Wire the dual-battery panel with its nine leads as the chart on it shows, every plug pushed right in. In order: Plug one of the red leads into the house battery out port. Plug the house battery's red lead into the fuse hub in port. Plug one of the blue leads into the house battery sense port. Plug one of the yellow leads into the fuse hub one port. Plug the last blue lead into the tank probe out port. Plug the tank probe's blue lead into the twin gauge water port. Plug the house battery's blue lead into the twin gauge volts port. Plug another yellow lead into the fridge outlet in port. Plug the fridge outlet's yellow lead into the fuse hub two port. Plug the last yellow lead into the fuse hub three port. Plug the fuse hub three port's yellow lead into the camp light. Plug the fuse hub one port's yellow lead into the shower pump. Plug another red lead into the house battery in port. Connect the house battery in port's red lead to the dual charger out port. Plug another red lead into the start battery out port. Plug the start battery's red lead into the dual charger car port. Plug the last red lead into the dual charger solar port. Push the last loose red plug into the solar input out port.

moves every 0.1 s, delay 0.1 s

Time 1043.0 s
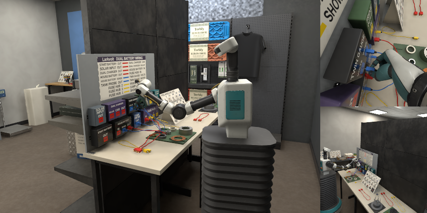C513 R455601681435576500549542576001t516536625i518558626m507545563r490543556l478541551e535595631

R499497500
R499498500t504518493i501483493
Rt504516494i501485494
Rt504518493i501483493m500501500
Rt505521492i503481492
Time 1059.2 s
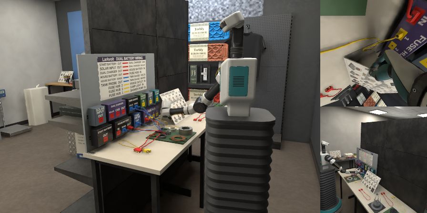C513 R521631747557530577422549539000t515538624i518550625m506544571r490540563l479540557e574590655

Rm500500497r500500497l500500498
hold
Rm500500497r500501497l501501498
hold
Rm500500497r500501497l500501498
hold
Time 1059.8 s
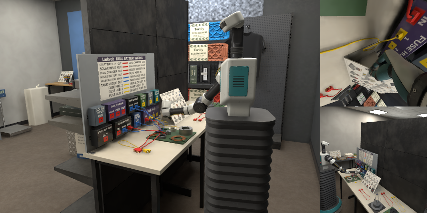C513 R521631747557530577422549539000t515538624i517551625m506544566r490541558l479541553e574590655

Rm500501498r500501498l500501498
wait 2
R504497498500499500500m500501499r499501499
R507497496500498500500
R512498495500497500500
R515498494500496500500
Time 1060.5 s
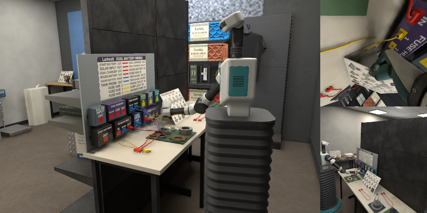C513 R522631747556530577421549537000t515538624i517551625m506545563r490542556l479542551e576592655

R520498492500494500500
R523498490501493500500
R527498489501492500500
R529498490500491500500
R531498494500491500500
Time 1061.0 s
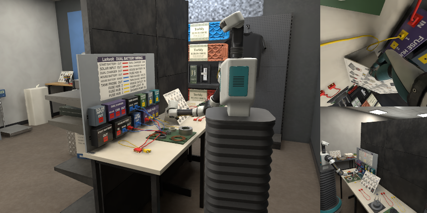C513 R531631744547530583418549530000t515538624i517551625m506545563r490543556l478542551e594598656

R532498499500492499500
R531498503500492499500
R530498504500493500500
R526498503500493500500
R522498502500494500500
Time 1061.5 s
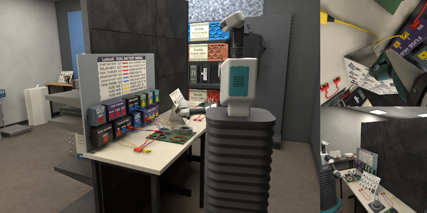C513 R546631744535530589415549517000t515538624i517551625m506545563r490543556l478542551e619594664

R517498501500496500500
R512498501500497500500
R506498500
R502498499
hold
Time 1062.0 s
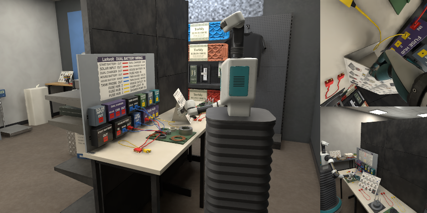C513 R554631745529530591414549511000t515538624i517551625m506545563r490543556l478542551e631587669

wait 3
R499498499
R498498499
hold
hold
R500499499
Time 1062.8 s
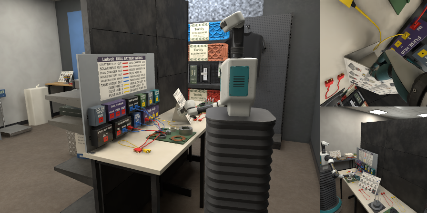C513 R553631745529530591414549511000t515538624i517551625m506545563r490543556l478542551e631587669

hold
Rt501509497i502491497
Rt501500500i500499500
Rt500498500i500502500
Rt500496500i499505501
Rt500490500i498514500m500499503r500499502l500499501
Rt500484499i498521499m500499506r500498506l501497503
Rt500490500i498518499m500499504r500499505l501498505
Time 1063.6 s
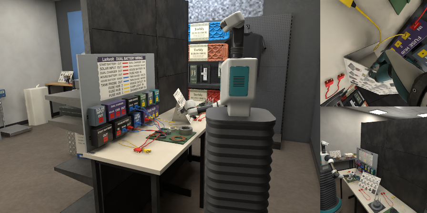C513 R554631745529530591414549511006t515531625i516558626m506545564r490542557l478541551e631587669

Rt500497500i500508499m500498505r500499503l500499503
Ri500500501m500499504r500500502l500500502
Ri500498500m500499504r500500502l500500502
Ri500498500r500500502
Rm500500502r500500502l500500502
Rm500500502r500500502
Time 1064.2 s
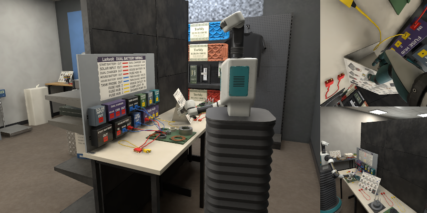C513 R554631745529530591414549511016t515524624i515569625m506543572r490541563l478539557e631587669

Rr500500502l501500502
Rm500501502r500500502
hold
Rl500500501
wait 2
R497496492
R495493485
R492490477
R491487474
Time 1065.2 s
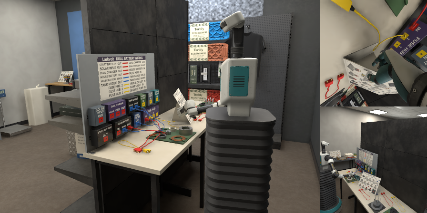C513 R553630743529530591414549511017t515524624i515569625m506543574r490541566l479539560e631588669

R490483473
R489478474
R482469478498502501500
R474459482495504503500
R466450487493505505500
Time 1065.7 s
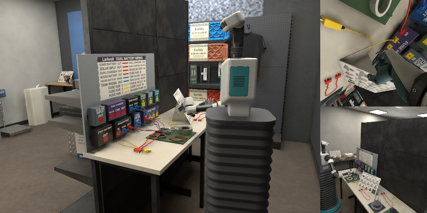C513 R548621731529531591413549511017t515524624i515569625m506543574r490541566l479539560e629591665

R464446491491504505500
R463443493490502505500
R465443494489499504500
R470448493490498503500
R475455493491497503500
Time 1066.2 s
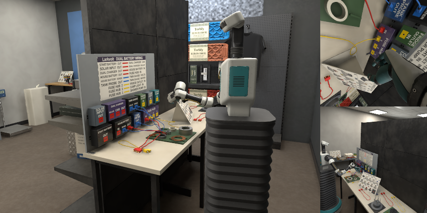C513 R531597726530547583410543508017t515524624i515569625m506543574r490541566l479539560e608590669

R482467493493497502500
R488475495495497502500
R494486496
hold
hold
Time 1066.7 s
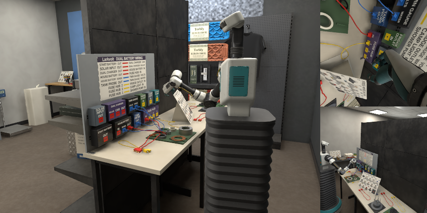C513 R522582723525556579409541499017t515524624i515569625m506543574r490541566l479539560e594586671

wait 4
R500499499
hold
hold
hold
B499499503
B497494513
B493487528
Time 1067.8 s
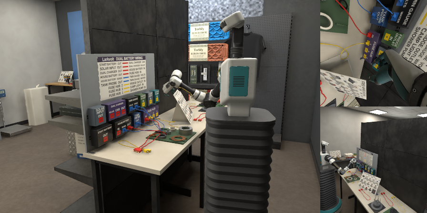C513 R522582723524556579409541499017t515524624i515569625m506543574r490541566l479539560e594586671

R502499500 B490481542
B487476554
B485471563
B484467571
B483466575
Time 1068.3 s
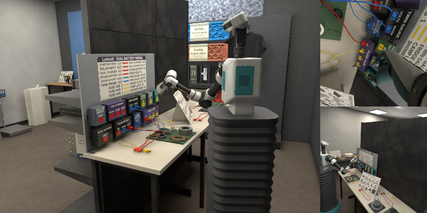C513 R506582717511556582410541484017t515524624i515569625m506543574r490541566l479539560e585586678

B483466576
B484467573
B485469567
B487474557
B490480545
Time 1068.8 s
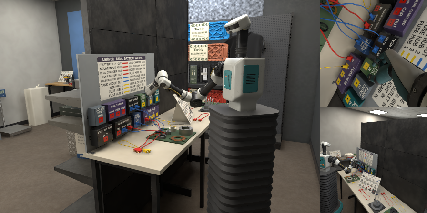C513 R481582702489556582417541461017t515524624i515569625m506543574r490541566l479539560e568586685

B492486533
B495492518
R500498497
hold
hold
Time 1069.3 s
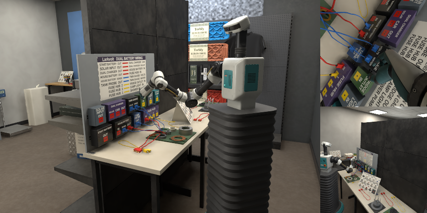C513 R472582694481556580422541453017t515524624i515569625m506543574r490541566l479539560e560586685

hold
hold
hold
hold
hold
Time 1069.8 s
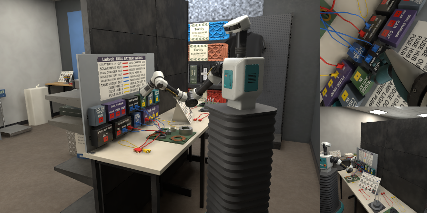C513 R472582694481556580422541453017t515524624i515569625m506543574r490541566l479539560e561586686

hold
R499500495497501499500
R497501491493502499500
R495503483487503497500
R493504476483504496500
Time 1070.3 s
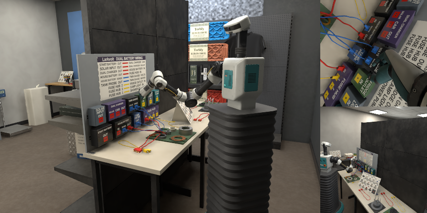C513 R471583692483561577422539452017t515524624i515569625m506543574r490541566l479539560e559586685

R490505467478504493500
R489507461475504491500
R489507455473504489500
R489509452473503487500
R490512449473501486500
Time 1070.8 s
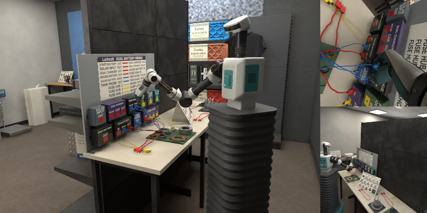C513 R467588673499587548423530444017t515524624i515569625m506543574r490541566l479539560e549583674

R491516447474499485500
R494523446475497485500
R496529448476496486500
R499534450477496487500
R502537451478496488500
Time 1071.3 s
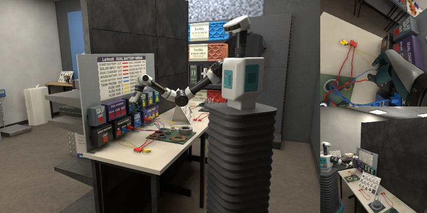C513 R464600646523597510433523430017t515524624i515569625m506543574r490541566l479539560e541579662

R504539452479497489500
R506542452479498490500
R507542454480500491500
R509541456481502491500
R509536461483504493500
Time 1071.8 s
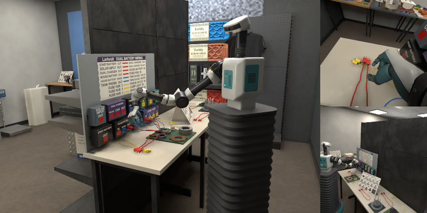C513 R467620622542588478438509422017t515524624i515569625m506543574r490541566l479539560e540580654

R509531467486505494500
R508524475490505496500
R506515482493504497500
R504507490
hold
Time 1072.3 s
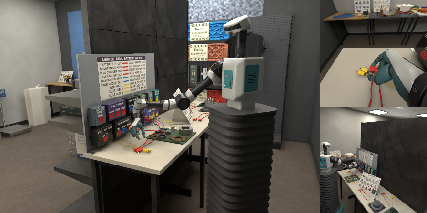C513 R471633608547578459434501425017t515524624i515569625m506543574r490541566l479539560e541583649

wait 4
R502498500
hold
hold
hold
R510503494
R518508488499500500500
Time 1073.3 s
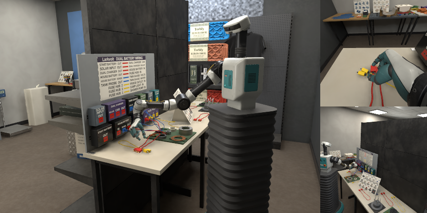C513 R471633608547578459433501425017t515524624i515569625m506543574r490541566l479539560e542583649

R524512484
R524511483
R524511483
R523511484
R523512484
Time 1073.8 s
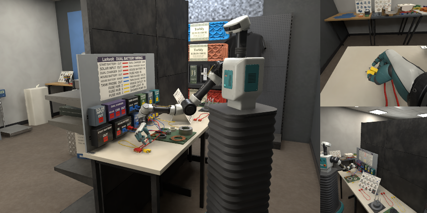C513 R482639601547578458433500425017t515524624i515569625m506543574r490541566l479539560e552593649

R522513485
R515515490
R507516496
R502514499
R501511499
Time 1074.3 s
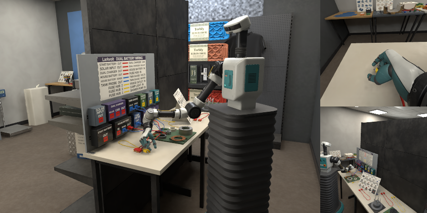C513 R489647596547577458433500425017t515524624i515569625m506543574r490541566l479539560e559598646

R501507499
R500504499
R497502496
R494501492
R492501489r500500501
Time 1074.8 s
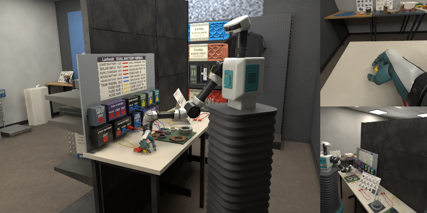C513 R488650595547578458433499425017t515524624i515569625m506543574r490540565l479539560e557597645

R492501489
R498501497
R504500506
R503499511
R498500512
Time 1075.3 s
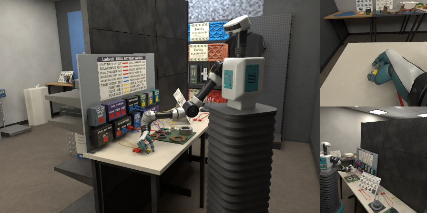C513 R486650594547578458433500425017t515524624i515569625m506543574r490540566l479539560e554595643

R493500511
R492500509r501499500
R492499508
R493499507500500500500
R496499505
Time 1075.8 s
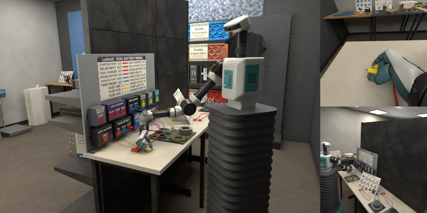C513 R482650599547577458434500425017t516525625i515569625m506543574r491540566l479539560e550592644

Rt498500500r499501500
hold
hold
R501499502500498499500
R502499504499496498500t497500500
hold
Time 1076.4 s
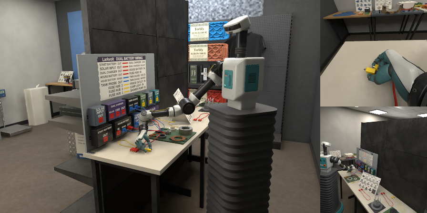C513 R481650600548577458434500425016t516525624i515569625m506543574r490540566l479539560e548590644

Ri499499500
hold
Rl501500499
hold
Rt498498500
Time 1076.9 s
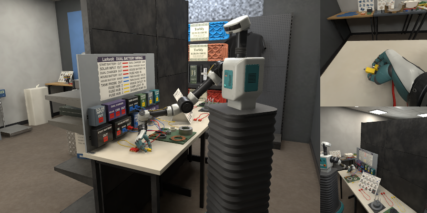C513 R481650601550576459436500423015t515526624i515569626m506543574r490540566l479539560e546587644

hold
hold
Rt499505500i500494500
Rt500505500
Ri501494500
R502499500500500499500t500506498i501492498
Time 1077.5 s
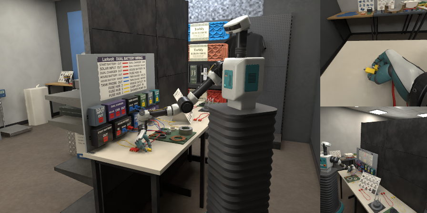C513 R481650601550576459436500423013t515527625i515566626m506543574r490540566l479539559e545587644

Rt501516495i503483494m500500497r500500497l500500498
R501499499t502526491i504474490
Rt502527490i504474489m500500497r500500497l500500497
Rt501527490i504477491m500500497r500500497
Rm500500497l501501498
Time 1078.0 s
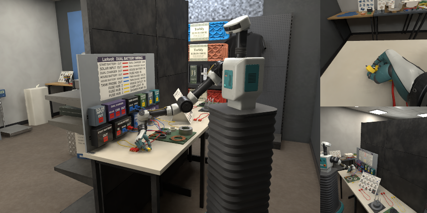C513 R481650601550576459436501423005t520530624i517557624m506543571r490540564l479539557e545587644

Rm500500497r500500497l501501498
Rt499528489i499479490m500500497l500501498
Rt501527490m500500497r500501497l500500498
hold
Rt503527490i501478490m500500497r500501497l500501498
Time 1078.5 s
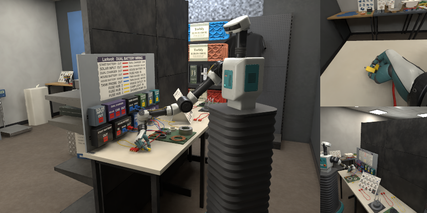C513 R481650601550576459436501423004t515531624i520557624m506544567r490541560l479540554e545586644

hold
hold
R503498500m500501499r500501498l500501499
R503494500
R503489500
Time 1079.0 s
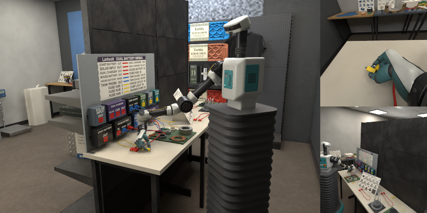C513 R481650601550576459437501423004t515531624i516557624m506544564r490542557l478541552e545587644

R502483499t503524491i504481492m500501499
R502481499t503520494i503485494
R501480499
R502484499i496484493
Rt505519494i499485494
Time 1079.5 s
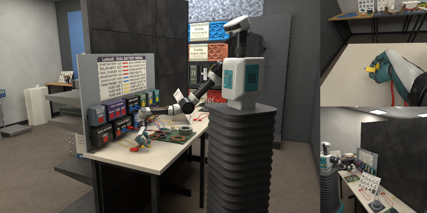C513 R481644601551576459436501423004t513532624i519557625m506546562r490543556l478542551e548590646

R501496499t505512497i500491497
hold
hold
hold
hold
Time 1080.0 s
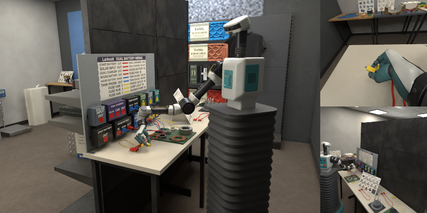C513 R481642601551576459436501423005t515532624i516559625m507545562r490543556l478542551e549590647

hold
R501498501 B500500502
R500498503500501501500t501511497 B499499504
R500498506500502501500 B498498507
R500498508500502500500 B497498510
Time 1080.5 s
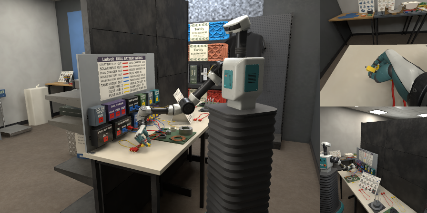C513 R481642600551576459437501423005t516532624i516559625m507545562r490543556l478542551e548590647

R499498510500503500500 B496498513
R498498511500503500500 B496497516
R498498513500504500500 B495497518
R497498515500504500500 B495496520
R498499516500505500500 B494496521
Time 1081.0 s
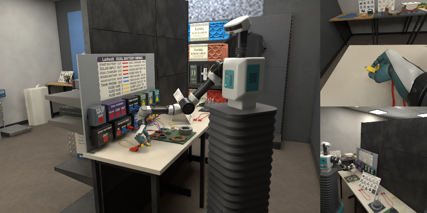C513 R481642600551576459437500423005t515532624i516559625m507545562r490543556l478542551e548591649

R497498518500505500500 B494496522
R497499518500505500500 B494496523
R497497517500505500500 B494495524
R497498517500505500500 B494496523
R497498517500505500500 B494496523
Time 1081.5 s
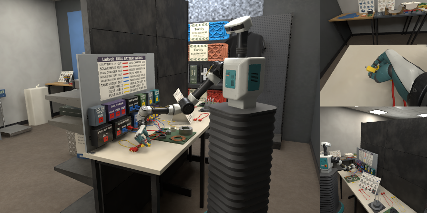C513 R481642600551576459437501423005t515532624i516559625m507546562r490543556l478542551e548591653

R497498517500505501500 B494496522
R498498515500504501500 B494496521
R498499515500504500500 B495497518
R498498512500503500500 B496497516
R498498510500503500500 B496497514
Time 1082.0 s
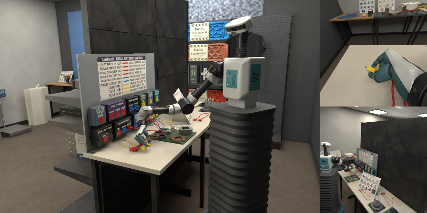C513 R481642600551576459437500422005t515532624i516559625m507546562r490543556l478542551e548592657

R499498508500502500500 B497498512
R500499507501502500500 B498498508
R500498504 B498499505
R501498502500501500500
hold
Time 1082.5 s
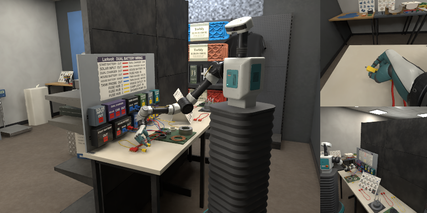C513 R481642600551576459437501422005t515532624i516559625m507546562r490543556l478542551e547592659

Ri502489496
hold
hold
hold
hold
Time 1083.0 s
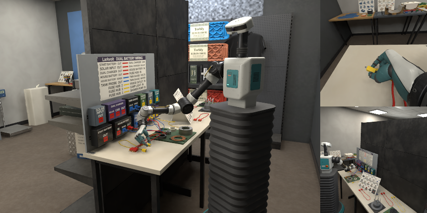C513 R481642600551576459437501423005t515532624i517559625m507546562r490543556l478542551e547592659

hold
R511499490
R520501480
R526502474
R526501474
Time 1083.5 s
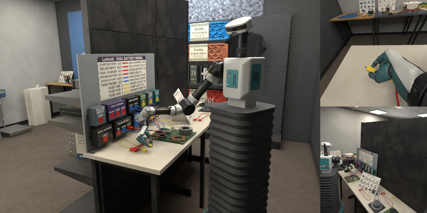C513 R486642596551576459437501423005t515532624i517559625m507546562r490543556l478542551e550594659

R526501474
R526501474
R525496474
R526490474
R526486474
